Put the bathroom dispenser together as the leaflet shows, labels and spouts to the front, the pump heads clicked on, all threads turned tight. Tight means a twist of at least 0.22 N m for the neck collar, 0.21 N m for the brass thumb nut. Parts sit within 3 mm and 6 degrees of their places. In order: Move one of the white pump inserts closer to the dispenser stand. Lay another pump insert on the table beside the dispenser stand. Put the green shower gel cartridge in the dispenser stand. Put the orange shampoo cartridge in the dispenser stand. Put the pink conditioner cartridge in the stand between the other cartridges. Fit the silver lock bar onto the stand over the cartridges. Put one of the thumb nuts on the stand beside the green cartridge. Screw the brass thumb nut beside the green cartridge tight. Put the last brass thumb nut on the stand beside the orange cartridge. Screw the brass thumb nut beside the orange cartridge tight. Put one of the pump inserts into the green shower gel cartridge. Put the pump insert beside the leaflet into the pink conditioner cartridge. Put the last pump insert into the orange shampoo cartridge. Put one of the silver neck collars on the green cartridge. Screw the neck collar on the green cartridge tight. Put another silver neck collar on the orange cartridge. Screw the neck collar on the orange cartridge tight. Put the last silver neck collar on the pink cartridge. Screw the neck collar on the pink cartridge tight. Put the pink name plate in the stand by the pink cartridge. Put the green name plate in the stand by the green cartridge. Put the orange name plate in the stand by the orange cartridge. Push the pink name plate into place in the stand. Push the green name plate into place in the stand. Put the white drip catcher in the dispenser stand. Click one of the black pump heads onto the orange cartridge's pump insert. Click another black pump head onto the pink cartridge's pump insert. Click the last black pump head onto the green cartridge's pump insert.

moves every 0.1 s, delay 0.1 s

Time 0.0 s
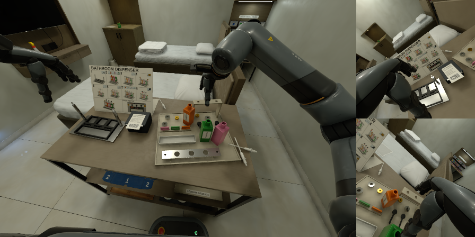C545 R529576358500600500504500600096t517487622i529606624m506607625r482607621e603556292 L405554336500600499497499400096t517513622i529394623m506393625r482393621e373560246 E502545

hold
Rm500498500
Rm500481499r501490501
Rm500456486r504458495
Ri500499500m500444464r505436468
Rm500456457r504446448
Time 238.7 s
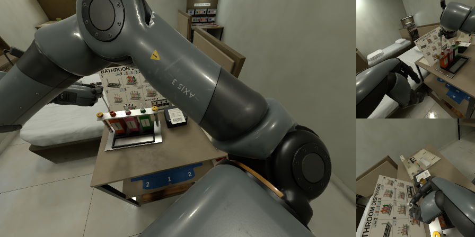C548 R421570349495544590593535489000t517534623i524557624m506545563r486543557e481514303 L343568286534594505485511402012t517474624i525433625m506456575r487460566e379549199 E462548

hold
R500505500500500500500t503515495i499485494
hold
R499504501499500500500
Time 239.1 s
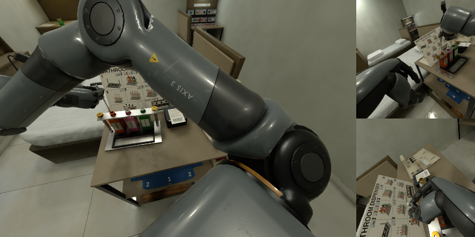C548 R421571349495543590593535489001t518533623i524556624m506545563r486543557e480515303 L342568286534594506485511402012t517474624i525433625m506456575r487460566e378549199 E462548

hold
R500499501
R500494501e501495497
R499489501
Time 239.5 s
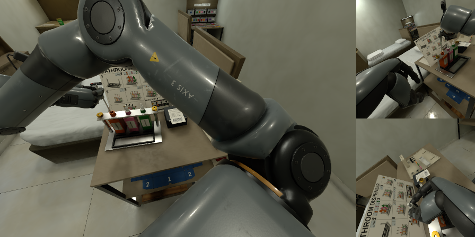C548 R421571349495544590593535489001t517534623i524556625m506545563r486543557e481515303 L343568286534594505485511402012t517474624i525433625m506456575r487460566e379549199 E462548

R500487500
R501492499
Rt503515495i499486494
hold
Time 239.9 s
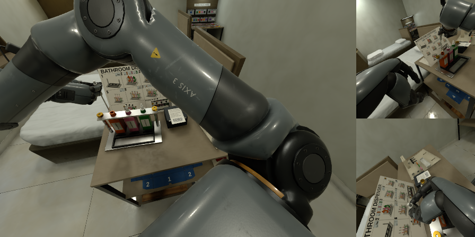C548 R421567349495544590593535489001t517534623i524556625m506545563r486543557e481513302 L343568286534594505485511402012t517474624i525433625m506456575r487460566e379549199 E462548

hold
R500501500500500498500
R500501500500500496500
R500501500500500496500
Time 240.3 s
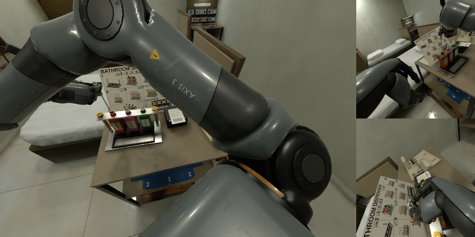C548 R421567349495544590594533489000t517534623i524556625m506545563r486543557e481513302 L343568286534594505485511402012t517474624i525433625m506456575r487460566e379549199 E462548

R499502500500500496500
R500506500500500497500
R500509500
R500510500
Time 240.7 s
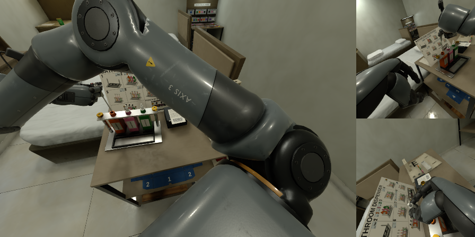C548 R421569349498544590595528488000t517534623i524556625m506545563r486543557e479515301 L343569286534594505485511402012t517474624i525433625m506456575r487460566e379549199 E462548

R500510500
R501506500
hold
hold
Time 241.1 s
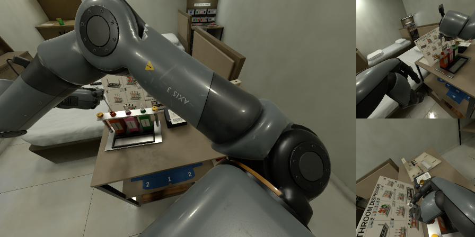C548 R421573349498544590595528489000t517534623i524556625m506545563r486543557e479517302 L343569286534594505485511402012t517474624i525433625m506456575r487460566e379549199 E462548

R500511500
R500523500499500501500e496509501
R500531500e495512500
R500533500500500501500e495515502
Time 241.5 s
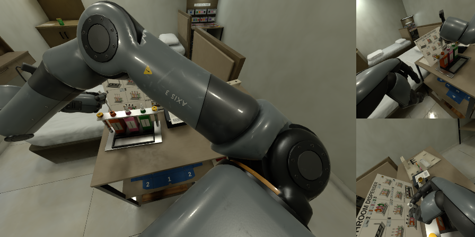C548 R420579349497545589595529488000t517534623i524556625m506545563r486543557e478519302 L343568286534594505485511402012t517474624i525433625m506456575r487460566e379549199 E462548

R500530500500500501500e495515502
R501526499499500501500
R501520499
R501514500
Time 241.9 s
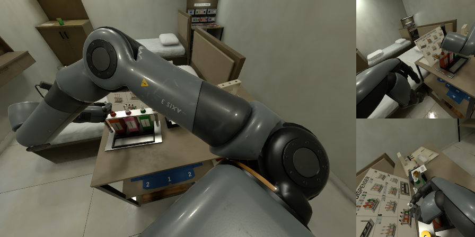C548 R421592349497545589595530488000t517534623i524556625m506545563r486543557e475526303 L343568286534594505485511402012t517474624i525433625m506456575r487460566e379549199 E462548

R500513500
R500513500
R500512500
R501511500
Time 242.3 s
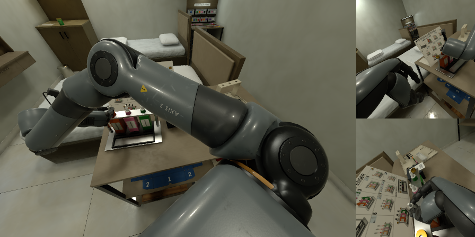C548 R421598349497545589595530488000t517534623i524556625m506545563r486543557e474530304 L343569286534594505485511402012t517474624i525433625m506456575r487460566e379549199 E462548

R501507500
hold
hold
hold
Rt501508498i499493498
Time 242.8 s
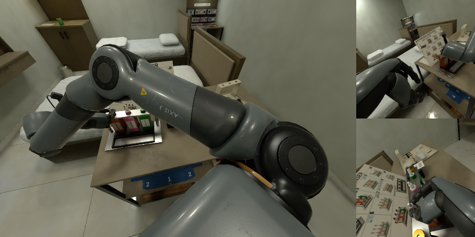C548 R421600349497545589595530488000t517534623i524556625m506545563r486543557e474532304 L343568286534594505485511402012t517474624i525433625m506456575r487460566e379549199 E462548

Rt500501500i500499500
Rt500499500i500501500
Rt501498500i500501500
Rt501498500i500502500
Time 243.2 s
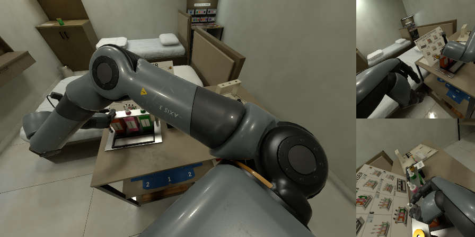C548 R421600349497545589595530488003t516532624i524558625m506545563r486543557e474532304 L343569286534594505485511402012t517474624i525433625m506456575r487460566e379549199 E462548

Rt500497500i500502500
Rt500494500i501507500m500499504r500499504
Rt500495500m500498507r500498506
Rt500497500m500499508r500498507
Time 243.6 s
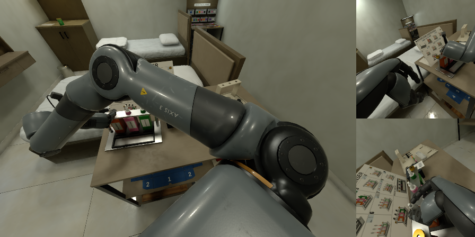C548 R421600349497545589595530488009t516528623i525562625m506544565r487542558e474532304 L343569286534594505485511402012t517474624i525433625m506456575r487460566e379549199 E462548

Rm500500507r500499505
Rm500501505r500500504
Rr500500503
Rm500500502
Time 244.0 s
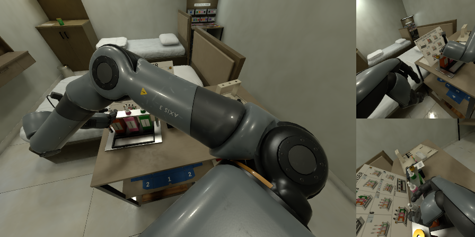C548 R421600349497545589595530488012t516526623i525566625m506544573r487540565e474532304 L343569286534594505485511402012t517474624i525433625m506456575r487460566e379549199 E462548

R499500500
hold
R500499500
R500493500
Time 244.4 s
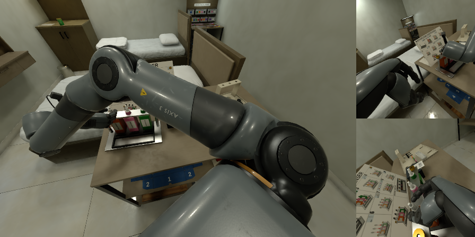C548 R420600349497545589595530488012t516526623i525566625m506544575r487540567e474532304 L343569286534594505485511402012t517474624i525433625m506456575r487460566e379549199 E462548

R501484501e502488498
R504476502e506480499
R508471503e511475502
R516466506
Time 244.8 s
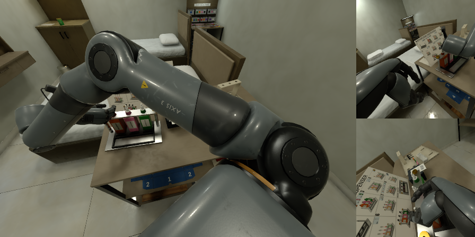C548 R422592349496545589595530488012t516526623i525566625m506544575r487540567e475527304 L343569286534594505485511402012t517474624i525433625m506456575r487460566e379549199 E462548

R525459511
R534459516e533459512
R542466519e538461512
R548478522e541467513
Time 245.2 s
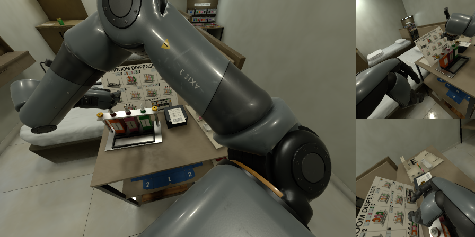C548 R434576355496545589595530489012t516526624i525566625m506544575r487540567e486511308 L343569286534594505485511402012t517474624i525433625m506456575r487460566e379549199 E462548

R552490524e542475514
R553497525e542480514
R553500525e542484513
R554500524e543487512
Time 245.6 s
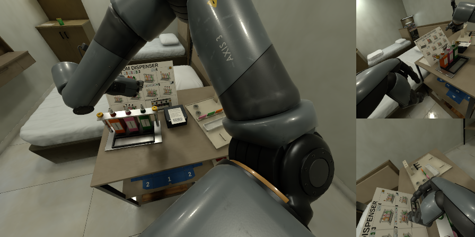C548 R457571365496546589595530489012t516526624i525566625m506544575r487540567e505499314 L343568286534594505485511402012t517474624i525433625m506456575r487460566e379549199 E462548

R555500524e550496518
R554500524e558507524
R554501525e562515524
R555501526e564520519
